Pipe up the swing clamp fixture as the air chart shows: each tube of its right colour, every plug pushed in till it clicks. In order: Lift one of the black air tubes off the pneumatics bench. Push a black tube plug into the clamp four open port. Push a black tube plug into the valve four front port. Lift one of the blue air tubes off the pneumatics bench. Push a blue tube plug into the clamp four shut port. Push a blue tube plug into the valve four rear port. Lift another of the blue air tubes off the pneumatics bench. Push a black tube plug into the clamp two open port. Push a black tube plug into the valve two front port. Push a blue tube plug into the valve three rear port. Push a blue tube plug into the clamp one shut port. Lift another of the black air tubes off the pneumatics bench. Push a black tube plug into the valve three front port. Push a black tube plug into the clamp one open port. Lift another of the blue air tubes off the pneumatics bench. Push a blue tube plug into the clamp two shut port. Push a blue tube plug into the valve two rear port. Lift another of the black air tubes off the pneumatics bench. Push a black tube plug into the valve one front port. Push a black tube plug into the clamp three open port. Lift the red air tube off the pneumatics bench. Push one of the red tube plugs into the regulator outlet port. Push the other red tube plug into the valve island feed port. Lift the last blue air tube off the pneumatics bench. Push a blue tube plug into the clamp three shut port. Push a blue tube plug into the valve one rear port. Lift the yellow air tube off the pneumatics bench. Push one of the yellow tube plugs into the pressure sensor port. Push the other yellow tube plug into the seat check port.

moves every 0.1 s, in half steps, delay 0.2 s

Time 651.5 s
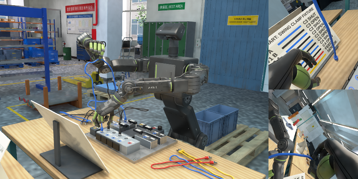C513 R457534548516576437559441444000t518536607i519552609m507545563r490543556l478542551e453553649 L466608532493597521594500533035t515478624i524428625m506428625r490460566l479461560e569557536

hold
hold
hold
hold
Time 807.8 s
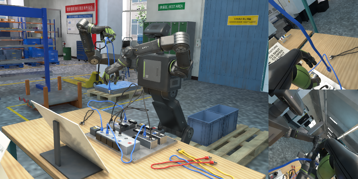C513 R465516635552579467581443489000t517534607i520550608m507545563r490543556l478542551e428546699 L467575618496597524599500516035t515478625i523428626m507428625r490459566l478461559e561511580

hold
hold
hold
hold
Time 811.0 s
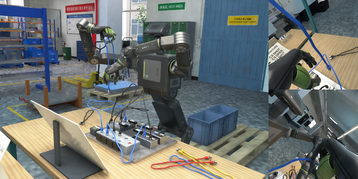C513 R465516635552579467581443489000t518534607i520550608m507545563r490543556l478542551e428546699 L467575618496597524599500516035t515478625i523428626m507428625r490459566l478461559e561511580

L492530531502500501500
L492532542
L494526543503500499500
L497524535
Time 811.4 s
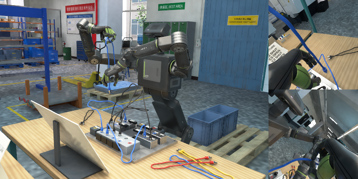C513 R465516634552579467581443489000t518534607i520550608m507545563r490543556l478542551e428546699 L465580623496597524599500516035t515478625i523428626m507428625r490459566l478461559e557511581

L500522522t500498500i500502500
L508512512t500494499i500504499m500502499l500500499
L513502505t500499500i500501500m499500500l501500500
L516498502m500501500
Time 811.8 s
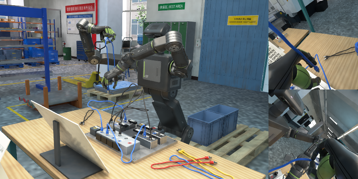C513 R465516635552579467581443489000t517534607i520550608m507545563r490543556l478542551e428546699 L465585629496597525599500516030t515475624i523431625m507429625r490459566l478461559e553510583

L514498501i500499500l500500501
L512498502
L510498502
hold
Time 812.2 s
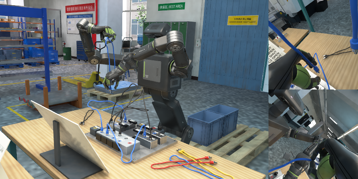C513 R465516635552579467581443489000t518534607i520550608m507545563r490543556l478542551e428546699 L467585629496597525599500516032t515477625i523430625m507430625r490459566l478461560e554510583

hold
hold
hold
hold
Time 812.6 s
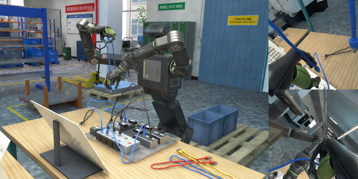C513 R465516635552579467581443489000t518534607i520550608m507545563r490543556l478542551e428546699 L468585629496597525599500516032t515477625i523430625m507430625r490459566l478461560e555510583

hold
hold
hold
hold
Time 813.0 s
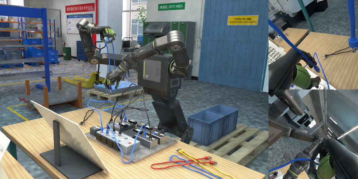C513 R465516635552579467581443489000t518534607i520550608m507545563r490543556l478542551e428546699 L468585629496597525599500516032t515477625i523430625m507430625r490459566l478461560e555510583

hold
hold
hold
hold
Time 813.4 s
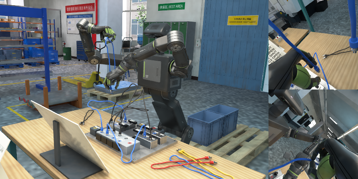C513 R465516635552579467581443489000t518534607i520550608m507545563r490543556l478542551e428546699 L468585629496597525599500516032t515477625i523430625m507430625r490459566l478461560e555510583

hold
hold
hold
hold
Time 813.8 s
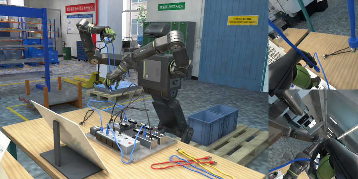C513 R465516635552579467581443489000t518534607i520550608m507545563r490543556l478542551e428546699 L468585629496597525599500516032t515477625i523430625m507430625r490459566l478461560e555510583

hold
L506498502504500501500
L507498505507500503500e507506494
L509498505510500502500e507508492
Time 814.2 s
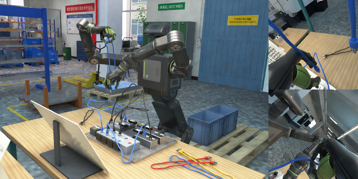C513 R465516635552579467581443489000t518534607i520550608m507545563r490543556l478542551e428546699 L468585629496596526599500516032t515477625i523430625m507430625r490459566l478461560e555510583

L509498505510500502500e508510490
L509498505510500502500e507512488
L507500503508500501500e506510490
L506500502
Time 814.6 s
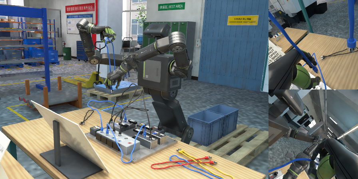C513 R465515635552579467581443489000t518534607i520550608m507545563r490543556l478542551e428546698 L469585631494594534599500516032t515477625i523430625m507430625r490459566l478461560e557512581

L504500501502500501500
hold
hold
hold
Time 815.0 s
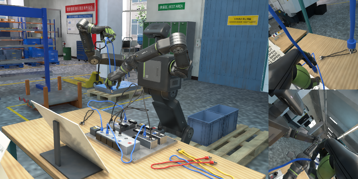C513 R465516635552579467581443489000t518534607i520550608m507545563r490543556l478542551e428546698 L469585631494593535599500516032t515477625i523430625m507430625r490459566l478461560e557512580

hold
hold
L500498500t500494500i500505500m500504500
L497498501
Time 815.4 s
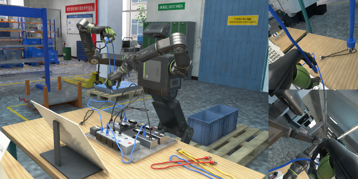C513 R465516635552579467581443489000t518534607i520550608m507545563r490543556l478542551e428546699 L469585631494593535599500516032t515477625i523430625m507430625r490459566l478461560e557512580

L497498501t500494500i500505500m500504500
L497498501t500495500i500505500m500504500
Lt500496500i500505500m500504500
L500500500t500495500i500505500m500504500
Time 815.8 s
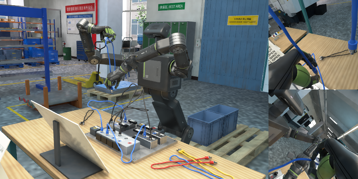C513 R465516635552579467581443489000t518534607i520550608m507545563r490543556l478542551e428546699 L468585631494593535599500516018t515469625i523437625m507435625r490459566l478461560e557512580

L498500499t500495500i500505500m500504500
Lt500495500i500505500m500504500
Lm500505500
L501498503t500495498i500502499m500501499
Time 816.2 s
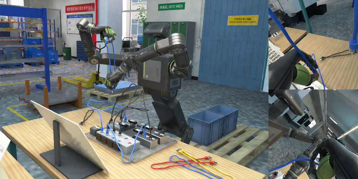C513 R465516635552579467581443489000t518534607i520550608m507545563r490543556l478542551e428546699 L467585630494593535599500516009t515465625i524442626m507439625r490459566l478461560e556513580

Lt501488496i499504498m499503498r500500498l501499498
Lt501484494i499506498m499506497r500500497
Lt501484494i499507497m499508496l501499497
Lr500500497
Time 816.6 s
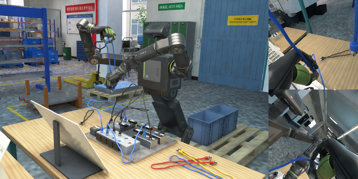C513 R465516635552579467581443489000t518534607i520550608m507545563r490543556l478542551e428546699 L467585631494593535599500516006t516462624i524444625m506439625r490459564l479460558e556513580

Lm500510496r500500497l500500498
Li499504499r500500497l500500498
L506500500r500500497l500500498
R504502501 L517512496499500502500
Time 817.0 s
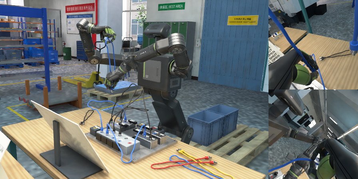C513 R465516635552579467581443489000t518534607i520550608m507545563r490543556l478542551e428546699 L467585631494593535599500516004t517461623i524446624m506439625r490459560l479460555e556513580

R506508500 L527526491499498502500r500499497l500499498
R508518501 L535534488497494503500
R508528501500502500500 L539538489494492504500
R508536501 L537540488494490504500t499487495r499499499l500499498
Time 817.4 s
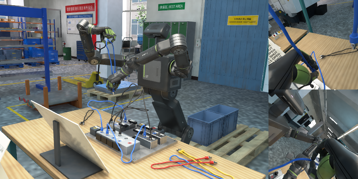C513 R466518635551579467581443489000t518534607i520550608m507545563r490543556l478542551e428548699 L472590629492594534598502518004t517461624i524446624m506439625r490459557l479459553e559514578

R510542502500502500500 L534538485496488505500e516538474
R511550500 L531538482494488504500e516540474
R512554502500502500500 L528538479494490504500e516546476
R512556502500504500500 L524538477494490504500
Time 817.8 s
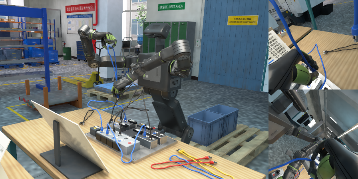C513 R467528634551579466581443488000t518534607i520550608m507545563r490543556l478542551e427555703 L478599625486595529596506527004t516461624i524446624m506439625r490458557l478458551e563523572

R512558502 L521540474494490504500
R512558502500502500500e498534521 L513540471494490504500
R513556501500502500500e500532523 L508538469494490504500t500485495i498505498m500509497r500499499
R512554502500502500500e501530520 L499536470494490504500
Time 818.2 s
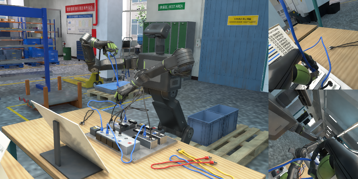C513 R469541634550579465581443486000t518534607i520550608m507545563r490543556l478542551e426564708 L482607619480595524594511534004t516461624i524446624m506439625r490458557l478458551e566533568

R512550502500502500500 L488534470492490503500
R510546502500504500500 L483530467492490503500
R508540501 L480526469494490504500
R507530503 L486534480494490504500e484532498
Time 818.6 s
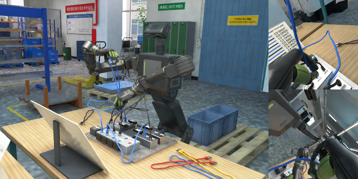C513 R471552634550579464580443484000t518534607i520550608m507545563r490543556l478542551e426570713 L479615611476596518590515540004t516460624i523445625m506438626r490457556l478458551e566541566

R506522502 L497542492494490504500e478540500
R504512501 L501542498e486538499
R504504501 L502534501
L502520501
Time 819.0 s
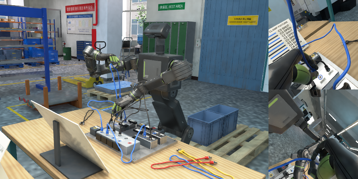C513 R472558634549579464580443484000t518534607i520550608m507545563r490543556l478542551e427574715 L477624608473595513587519545004t516460624i523445625m506438626r490457556l478458551e562549566

hold
hold
hold
R502498501
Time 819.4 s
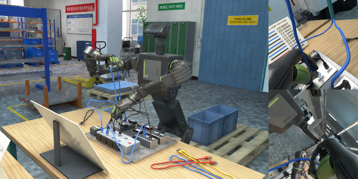C513 R472558634549579464580443484000t518534607i520550608m507545563r490543556l478542551e427574715 L477626608473595512587519545004t516460624i523445625m506438626r490457556l478458551e562551566

hold
R503498499
hold
hold
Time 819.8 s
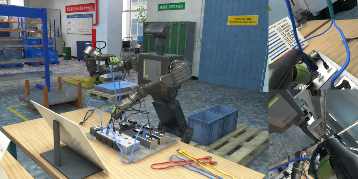C513 R472558634549579464580443484000t518534607i520550608m507545563r490543556l478542551e427574714 L477626608473595512587519545004t516460624i523445625m506438626r490457556l478458551e562551566

hold
hold
hold
hold
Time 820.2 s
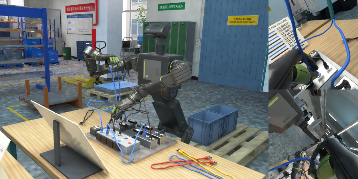C513 R472558634549579464580443484000t518534607i520550608m507545563r490543556l478542551e427574714 L477626608473595512587519545004t516460624i523445625m506438626r490457556l478458551e562551566

hold
hold
hold
hold
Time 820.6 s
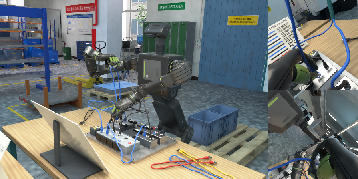C513 R472558634549579464580443484000t518534607i520550608m507545563r490543556l478542551e427574714 L477626608473595512587519545004t516460624i523445625m506438626r490457556l478458551e562551566

hold
hold
hold
hold
